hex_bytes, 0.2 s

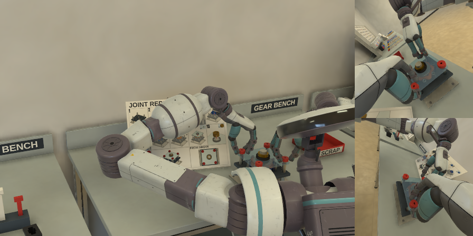R 435 834 1587, -2 100 0, -97 -2 23, 21, tips 14 38 152, 35 79 154, 8 80 154. L 272 831 1647, 3 100 0, -96 3 -26, 22, tips 27 -36 153, 35 -79 155, 8 -78 154. Base. Camera 959, 1 39 92, 100 -2 0

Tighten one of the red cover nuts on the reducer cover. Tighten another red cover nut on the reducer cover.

7FB8007FE8067F87EFAF88377A18177F686980B80E86780A80A7FC8057E47EE482C5F7B380C8097F384080080D7EA808800800800
